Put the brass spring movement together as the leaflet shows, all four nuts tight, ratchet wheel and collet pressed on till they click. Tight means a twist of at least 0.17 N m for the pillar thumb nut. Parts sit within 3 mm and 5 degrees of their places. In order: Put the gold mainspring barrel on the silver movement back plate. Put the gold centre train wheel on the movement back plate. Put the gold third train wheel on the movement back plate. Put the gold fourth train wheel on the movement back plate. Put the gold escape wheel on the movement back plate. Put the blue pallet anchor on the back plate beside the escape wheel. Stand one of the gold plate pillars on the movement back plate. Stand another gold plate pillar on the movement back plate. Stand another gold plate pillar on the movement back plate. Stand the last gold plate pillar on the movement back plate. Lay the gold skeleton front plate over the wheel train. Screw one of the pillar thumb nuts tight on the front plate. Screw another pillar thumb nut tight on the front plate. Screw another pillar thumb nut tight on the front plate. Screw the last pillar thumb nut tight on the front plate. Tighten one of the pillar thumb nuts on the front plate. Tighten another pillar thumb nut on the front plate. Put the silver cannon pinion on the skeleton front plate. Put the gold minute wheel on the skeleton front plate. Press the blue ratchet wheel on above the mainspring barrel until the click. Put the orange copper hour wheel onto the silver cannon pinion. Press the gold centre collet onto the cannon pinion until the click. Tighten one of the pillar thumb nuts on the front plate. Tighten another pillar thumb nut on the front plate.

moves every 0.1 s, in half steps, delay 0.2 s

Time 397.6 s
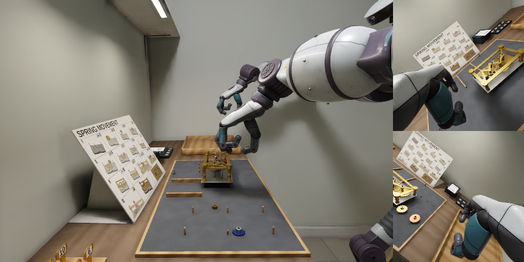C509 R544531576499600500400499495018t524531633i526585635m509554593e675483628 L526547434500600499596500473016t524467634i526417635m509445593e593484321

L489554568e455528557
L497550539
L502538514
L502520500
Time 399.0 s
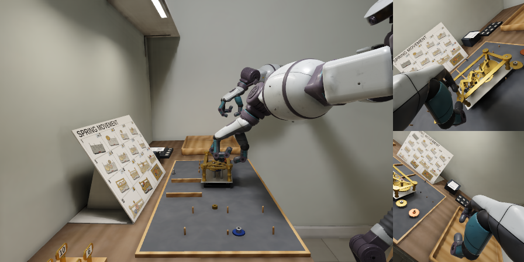C509 R544534577500600501400500494018t524531633i526585635m509554593e675483628 L524560452500600500596500470016t524467634i526417635m509445593e583490333

L500520498
L500518500
L502512500
hold
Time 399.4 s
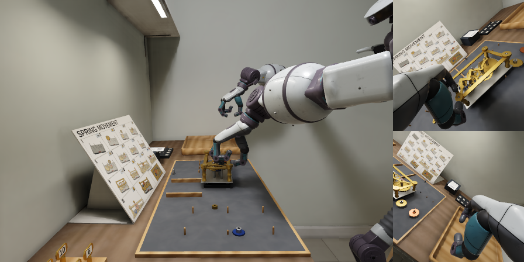C509 R544534577500600501400500494018t524531633i526585635m509554593e675483628 L524564452500600500595500470016t524467634i526417635m509445593e583492333

L500500500
hold
Lt500498499i500502500
L500502502t500495499i500505500
L500506502t500495500
Li501505500
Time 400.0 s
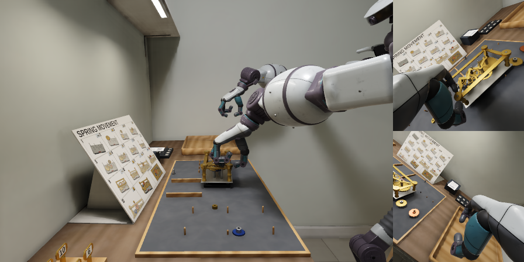C509 R544534577500600501400500494018t524531633i526585635m509554593e675483628 L524565452500600500595500470014t524466633i526418635m509445593e583493333

Lt500503500i500501500
Lt501495497i501507497m500500498
Lt502486493i503514493m500501496
Lt502480491i504519490
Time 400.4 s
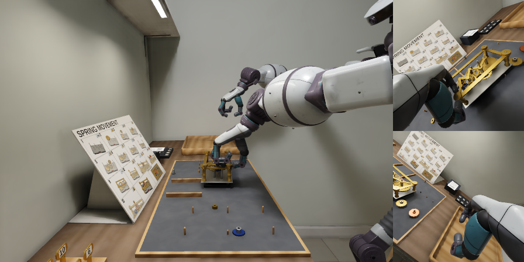C509 R544534577500600501400500494018t524531633i526585635m509554593e675483628 L524565452500600500595500470010t524464633i526422635m509445593e583493333

Lm500500496
Lt502481492i503519491m500500496
Lm500500496
Lm500500496
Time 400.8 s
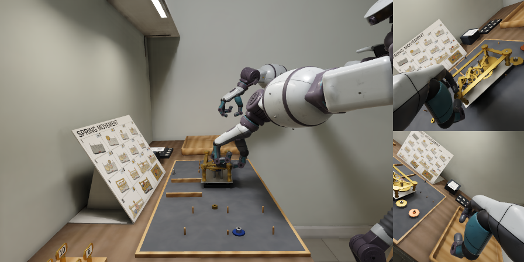C509 R544534577500600501400500494018t524531633i526585635m509554593e675483628 L524565452500600500595500470006t524461631i528424634m509446587e583493333

Li502519490m500500496
L503500504500504500500
L501500506500524500500t504482492m500500496e505490493
L501500506500546500500
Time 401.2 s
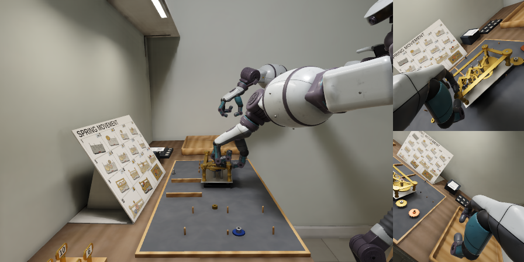C509 R544534577500600501400500494018t524531633i526585635m509554593e675483628 L524565452500600500595500469005t523461632i531424635m509446582e583493333

L500500502500554500500
L498502500500552500500m500498498e512484482
L500502502502534500500
hold
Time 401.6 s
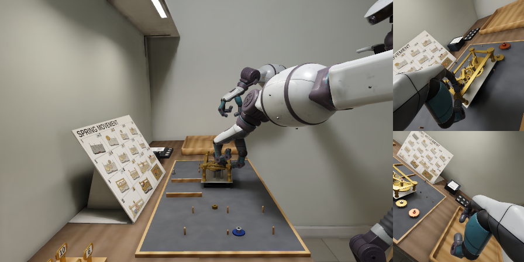C509 R544534577500600501400500494018t524531633i526585635m509554593e675483628 L524565453500600499578500438005t525461632i532425634m509445579e585490330

hold
hold
L495502497500516500500t504481492
L495502497500528500500
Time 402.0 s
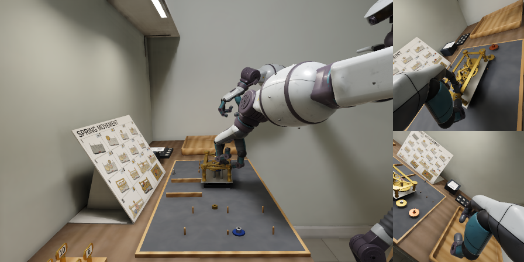C509 R545534577500600501400500494018t524531633i526585635m509554593e675483628 L524565453500600500575500433006t525461632i532425634m509444578e586490329

L495502497500520500500
hold
hold
L498502498500524498500
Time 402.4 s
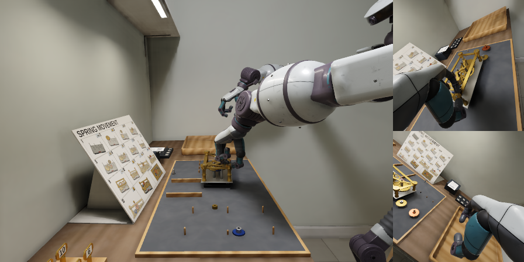C509 R544534577500600501400500494018t524531633i526585635m509554593e675483628 L524565453499600500565500424006t527461632i532425634m509444578e586489329

L496502499500542498500e497490505
L495502497502532500500
hold
hold
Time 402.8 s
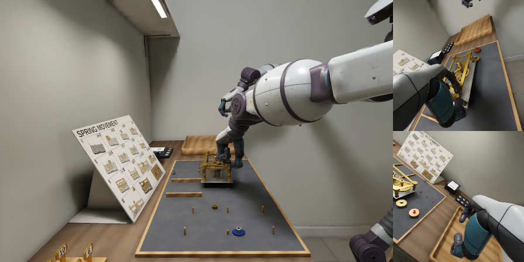C509 R545534577500600501400500494018t524531633i526585635m509554593e675483628 L525565453499600500548500412003t528459632i532427634m509444578e585488330

hold
Lt501488494i498514492
Lt500496498i499505498
Lt500501500i501500500
Li502499500
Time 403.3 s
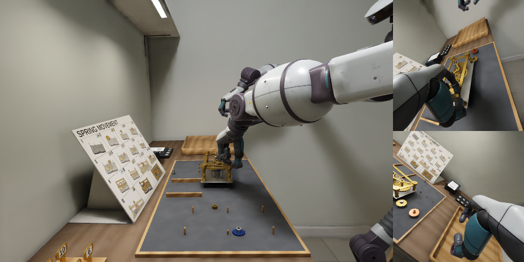C509 R545534577500600501400500494018t524531633i526585635m509554593e675483628 L525565454500600500547500412003t529459632i529427634m509444578e585488330

L491502495t499500500
Lt498501500i500499500
Lt498503500i500497499m500500501
Lt497507502i499493500m500501505
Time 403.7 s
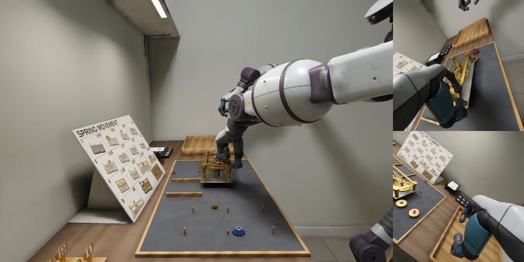C509 R544534577500600501400500494018t524531633i526585635m509554593e675483628 L524565453500600500547500412007t529461632i532424635m509444578e585488330

Lt495507502i496492500m500501507
Lt495506501i495494501m500500507
Lt497500500i496498501m500500507
Lt500498499m500500507
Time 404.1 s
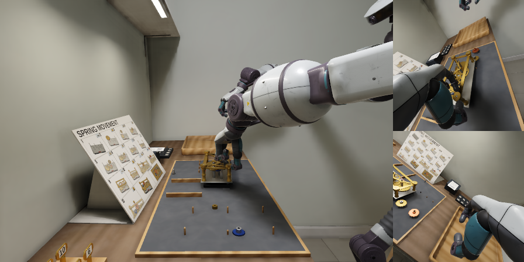C509 R544534577500600501400500494018t524531633i526585635m509554593e675483628 L523565453500600500548500412018t524469634i528416635m509445585e585488330

Li499501501m500501506
Li499501500
Li498501500
hold
